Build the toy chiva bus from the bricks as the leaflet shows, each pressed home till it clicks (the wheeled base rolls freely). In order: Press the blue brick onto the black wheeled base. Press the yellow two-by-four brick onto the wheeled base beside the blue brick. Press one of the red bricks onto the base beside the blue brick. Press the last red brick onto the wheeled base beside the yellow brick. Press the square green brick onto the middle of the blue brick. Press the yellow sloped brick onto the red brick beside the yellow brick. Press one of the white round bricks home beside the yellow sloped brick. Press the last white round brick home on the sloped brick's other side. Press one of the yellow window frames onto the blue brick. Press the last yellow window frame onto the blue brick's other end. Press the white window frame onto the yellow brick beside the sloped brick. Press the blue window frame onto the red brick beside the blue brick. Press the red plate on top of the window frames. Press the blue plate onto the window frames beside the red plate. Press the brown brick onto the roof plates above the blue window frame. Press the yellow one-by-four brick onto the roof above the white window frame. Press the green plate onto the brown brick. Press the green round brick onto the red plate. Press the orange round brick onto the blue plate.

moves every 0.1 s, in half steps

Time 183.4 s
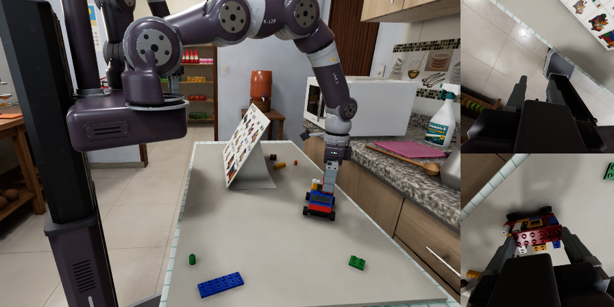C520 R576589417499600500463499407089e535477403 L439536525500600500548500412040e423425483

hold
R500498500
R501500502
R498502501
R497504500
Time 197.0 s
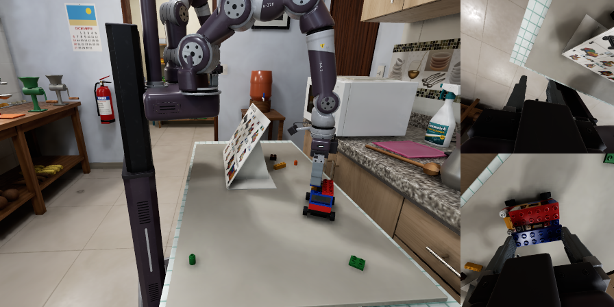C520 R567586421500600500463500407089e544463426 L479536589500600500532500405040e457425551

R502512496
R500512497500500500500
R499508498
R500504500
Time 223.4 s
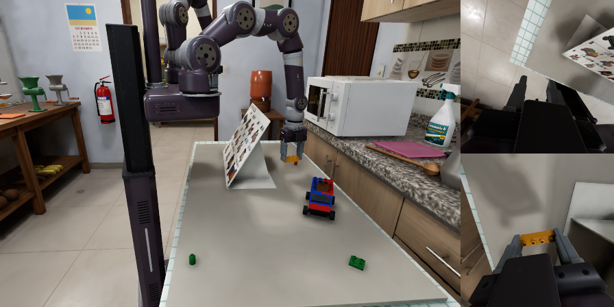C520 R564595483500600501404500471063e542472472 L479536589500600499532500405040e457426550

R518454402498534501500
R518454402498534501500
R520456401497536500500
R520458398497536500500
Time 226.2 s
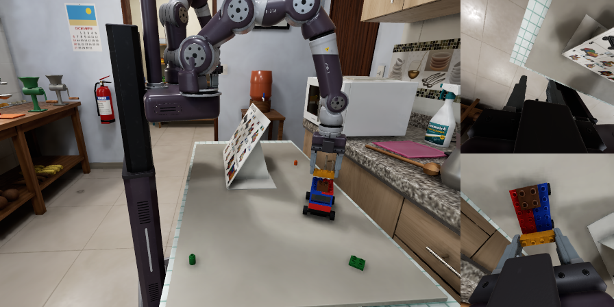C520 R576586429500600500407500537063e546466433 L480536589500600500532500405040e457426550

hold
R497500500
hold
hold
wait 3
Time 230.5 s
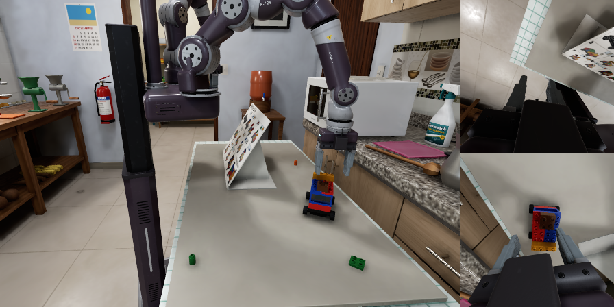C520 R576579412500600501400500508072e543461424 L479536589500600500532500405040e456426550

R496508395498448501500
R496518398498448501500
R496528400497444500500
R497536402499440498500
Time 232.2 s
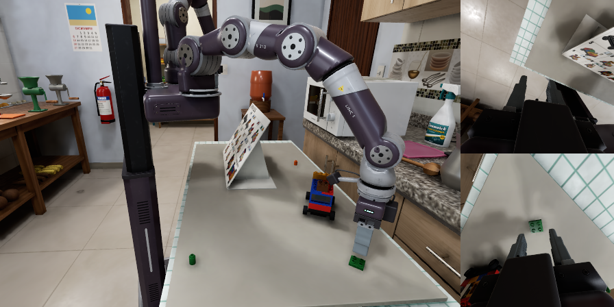C520 R576601363500600501441500419046e538493393 L479536589500600500532500405040e457426550

R498534504
R498544507
R500546506499502498500
R500542503
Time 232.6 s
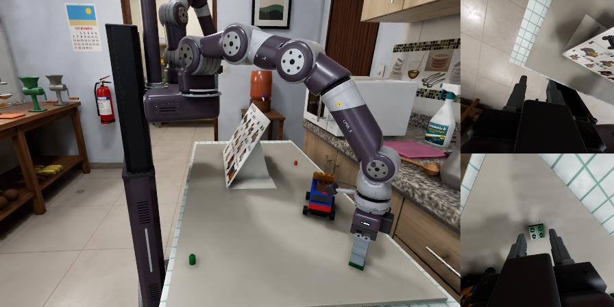C520 R576610364500600501441500419046e539502393 L479536589500600500532500405040e457426550

R498530501
R498514501
R498504501
hold
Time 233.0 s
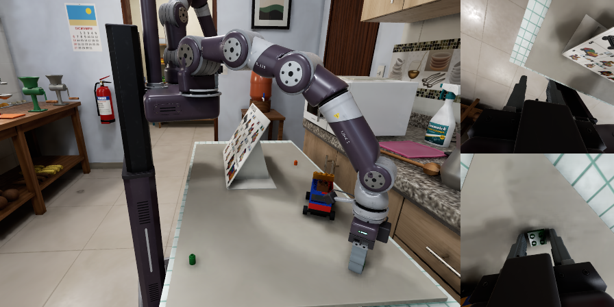C520 R576615364500600500441500419046e539506393 L479536589500600500532500405040e457426550

R497498500500500500476
hold
hold
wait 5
R498496504
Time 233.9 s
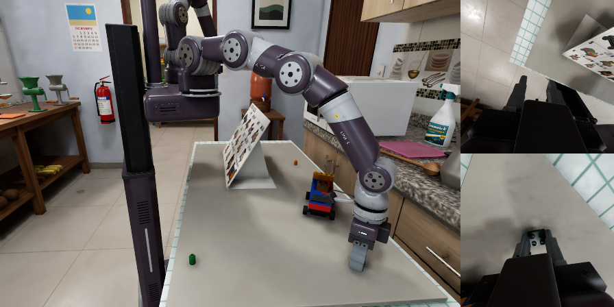C520 R576615364500600500441500419031e538507393 L479536589500600500532500405040e457426550

hold
hold
hold
R498474504
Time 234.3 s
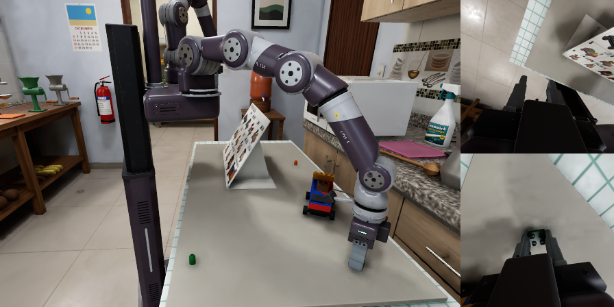C520 R576614364500600500441500419031e539506393 L479536589500600500532500405040e457426550

R496448511
R495430531500494500500
R490426556500490500500
R488422569501488502500
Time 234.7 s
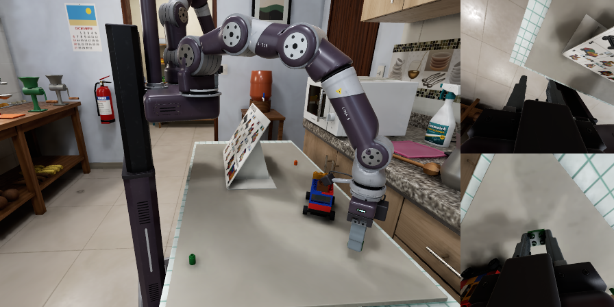C520 R576602370501600499444500417031e540490396 L479536589500600500532500405040e457426550

R488424574501488502500
R487428577501488502500
R487432580501488502500
R485440584501488502500
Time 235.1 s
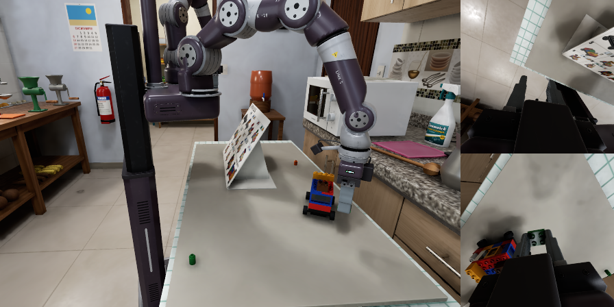C520 R573589384501600499450500413031e540471405 L479536589500600500532500405040e457426550

R487450588501486502500
R486464594501486502500
R485480595503488500500
R487494580503490500500
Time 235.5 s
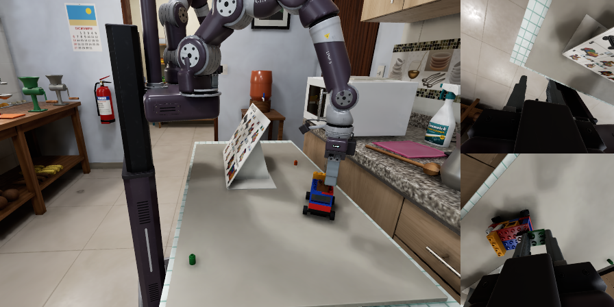C520 R571580402500600499459499409031e539460417 L479536589500600500532500405040e457426550

R492502558
R495502531
R495500510500498500500
hold
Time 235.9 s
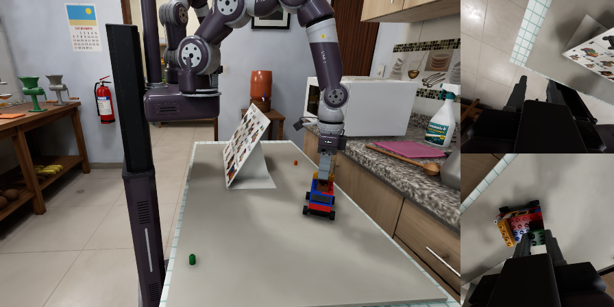C520 R569580413500600500462500407031e540460422 L479536589500600500532500405040e457426550

hold
hold
hold
R500504500
R503510500
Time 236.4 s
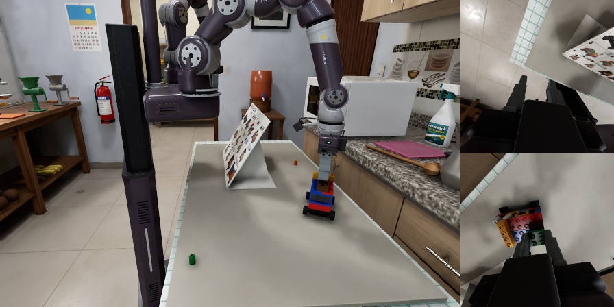C520 R569581413500600500462500407031e540460422 L479536589500600500532500405040e457426550

R502514499
R500512500
R500508500
R497504500
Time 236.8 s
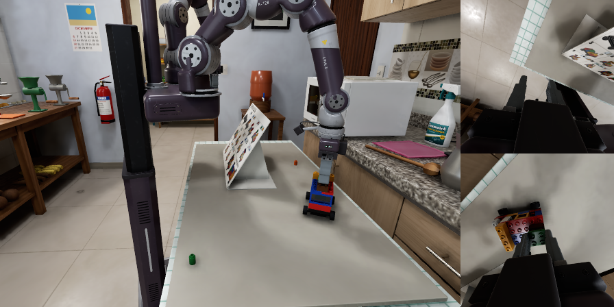C520 R570583413500600500462500407031e541462422 L479536589500600500532500405040e457426550

R497502500
hold
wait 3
R497500500
hold
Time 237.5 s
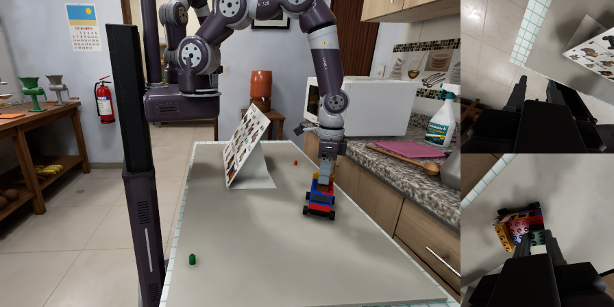C520 R570584413500600500462500407031e541463421 L479536589500600500532500405040e457426550

R497502500
R497502500
R498504501
hold
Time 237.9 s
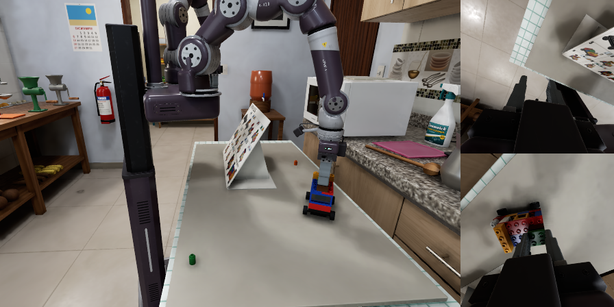C520 R570585413500600500462500407031e542464421 L479536589500600500532500405040e457426550

R497500500
hold
hold
hold
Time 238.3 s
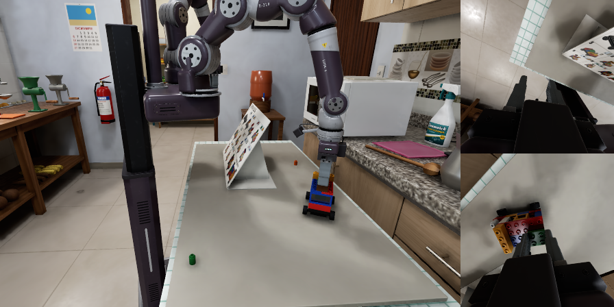C520 R570585412500600500462500407031e542464421 L479536589500600500532500405040e457426550

hold
R498502501
R498506501
R497510500
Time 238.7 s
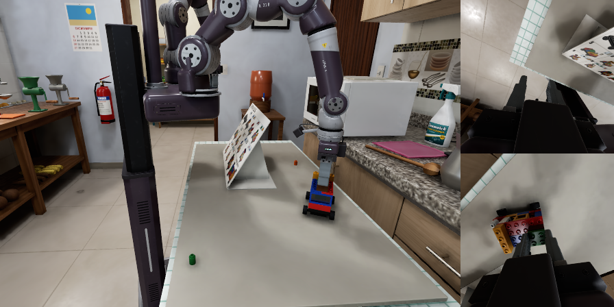C520 R570585413500600500462500407031e542464421 L479536589500600500532500405040e457426550

R497514500
R497516500
R497514500
hold
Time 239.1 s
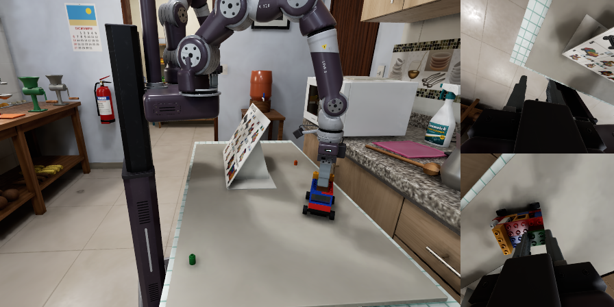C520 R570586413500600500462500407031e542465421 L479536589500600500532500405040e457426550

hold
hold
hold
hold
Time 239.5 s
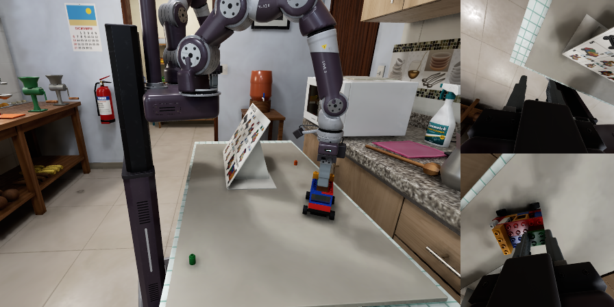C520 R570586413500600500462500407031e542465421 L479536589500600500532500405040e457426550

hold
hold
hold
R497508500
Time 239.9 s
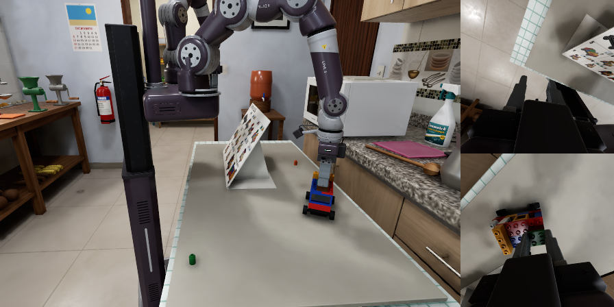C520 R570586413500600499462500407031e542465421 L479536589500600500532500405040e457426550

R497502500
R497500500
R497498500501500502510
R497496500500500500509
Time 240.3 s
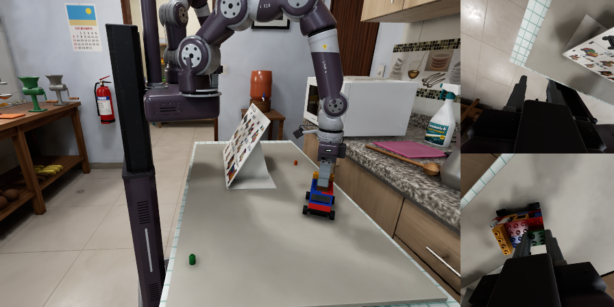C520 R570586413500600500462500407032e542464421 L479536589500600500532500405040e457426550

hold
hold
hold
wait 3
R499500498
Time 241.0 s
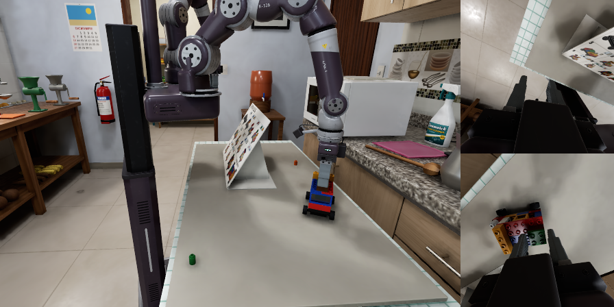C520 R570585413500600500462500407040e542464421 L479536589500600500532500405040e457426550

hold
hold
hold
R493474498
R486454493
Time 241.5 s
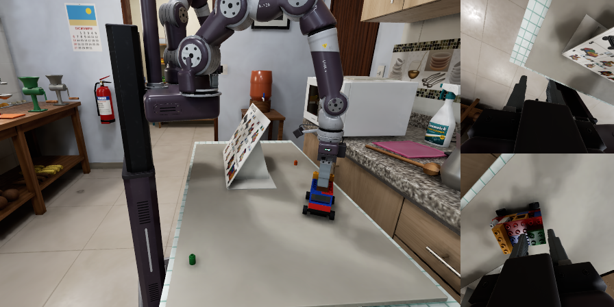C520 R569584412500600500462500407040e541463421 L480536589500600500532500405040e457426550

R458464479
R426490463501502502500
R411510455501504502500e474490451 Le500502500
R408522452500504500490
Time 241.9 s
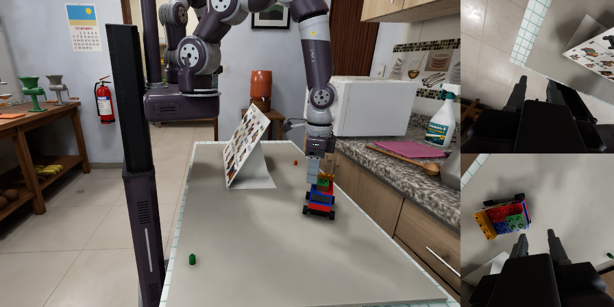C520 R557580405500600500461500408040e535457415 L479536589500600499532500405040e457426550

R408526452500504500500
R408526452498504501500
R406526452498504501500
R405526455500504500500
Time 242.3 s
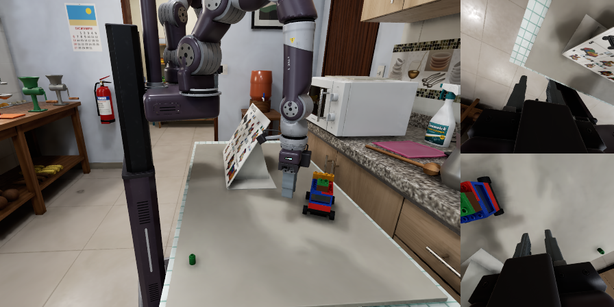C520 R538586395500600500458500409030e528460402 L479536589500600500532500405040e457426549

R407526454500504500500e442524442 Le500500500
R410526451500504500500e424526455 Le500498500
R411524450500504500500e415528465 Le500498500
R409522449498504501500
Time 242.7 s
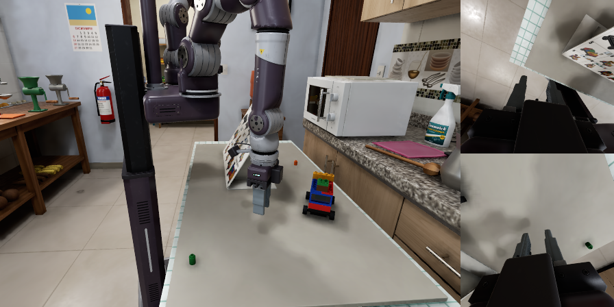C520 R518592385500600500456501410030e514465390 L479536589500600500532500405040e457426550

R409524449498504501500
R409526449498504501500
R411528450
R411528450500504503500
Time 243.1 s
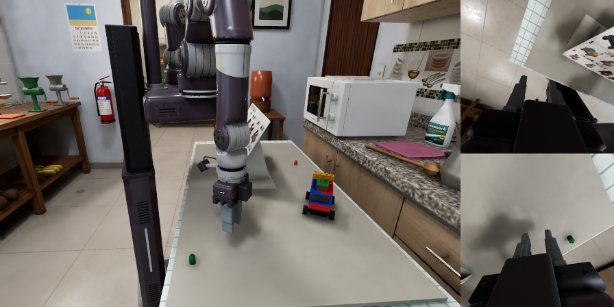C520 R499598375501600500454501411030e496471382 L479536589500600500532500405040e457426550

R411530450
R416532451498504501500
R431528460
R450520469498502501500
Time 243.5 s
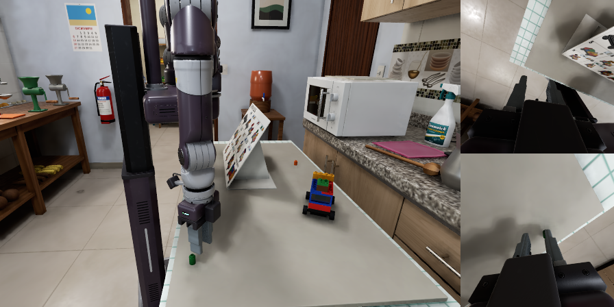C520 R484604367501600501451501413030e481478373 L479536589500600500532500405040e457426550

R473510484
R491502492
hold
hold
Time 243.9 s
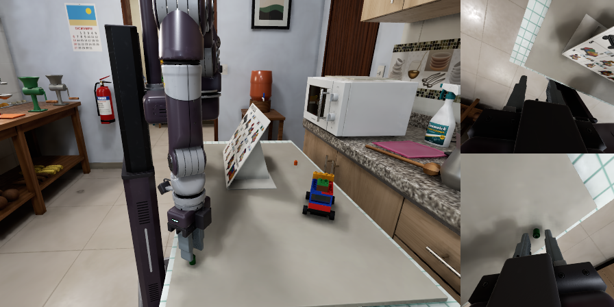C520 R479606364500600500451500413030e478480372 L479536589500600500532500405040e457426550

hold
hold
R501498502
R504498502
hold
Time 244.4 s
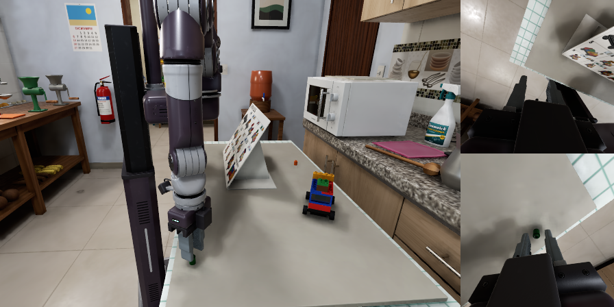C520 R479606363500600500451500413030e479479372 L479536589500600500532500405040e457426550

hold
hold
R501512504
R502526506
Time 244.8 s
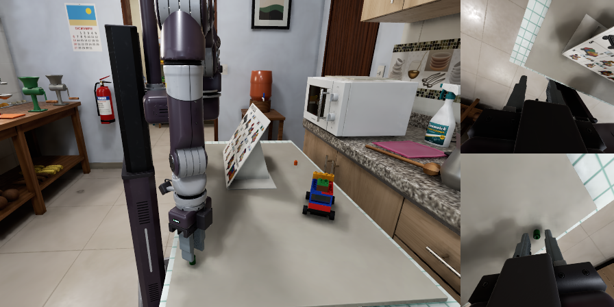C520 R479607364500600500451500413030e479481372 L479536589500600500532500405040e457426550

R503530503
R501526502
R500516500
hold
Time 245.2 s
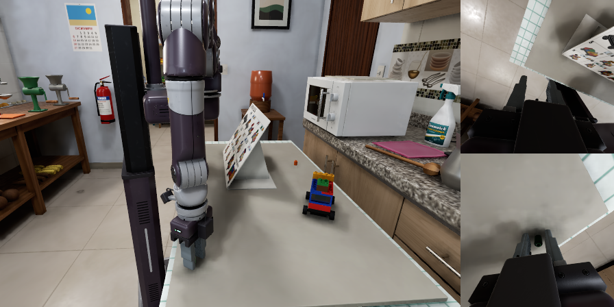C520 R480613364500600500451500413030e479486373 L479536589500600500532500405040e457426550

hold
R501498502500500500478
hold
hold
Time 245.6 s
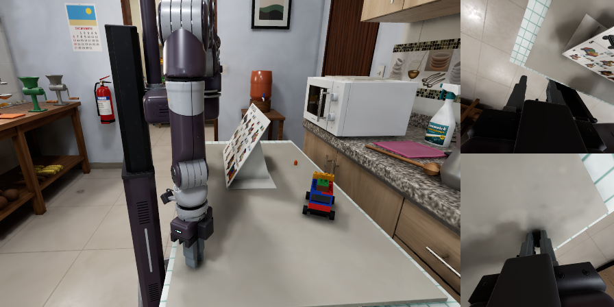C520 R480613364500600500451500413014e479486372 L479536589500600500532500405040e457426550

hold
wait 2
R504474505
R515452511
R542448524
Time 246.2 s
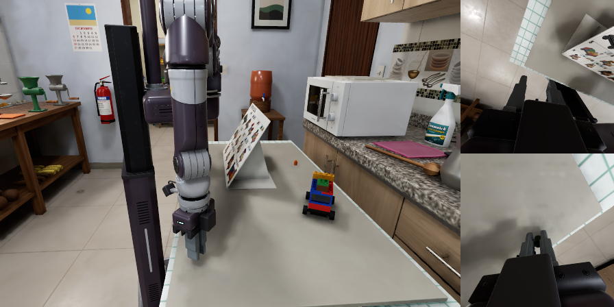C520 R482607365500600500451500413014e480481374 L479536588500600500532500405040e457426550

R572456541500498500500
R587464549500496500500
R590468552502496499500
R590468552
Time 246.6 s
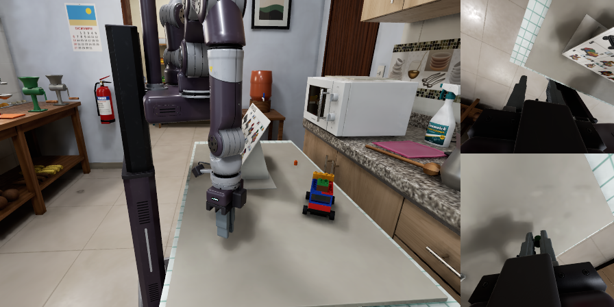C520 R500599375499600500453500412014e495473383 L479536589500600500532500405040e457426550

R590468552502496499500
R587470552
R588470553500496497500
R588468553e585468525 Le500498500
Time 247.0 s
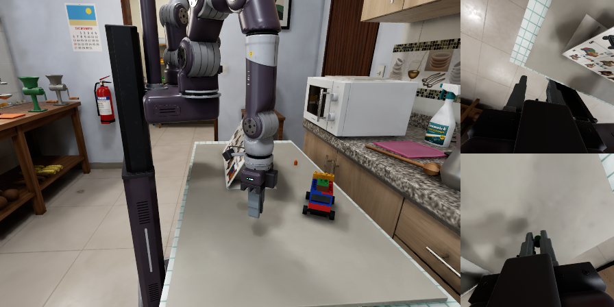C520 R519592385500600500455500411014e510466393 L479536589500600500532500405040e457426550

R588470553502496499500e586468523 Le501502502
R584472551e580472534 Le500502500
R584472551500496500500e562476550
R587470552e548478562
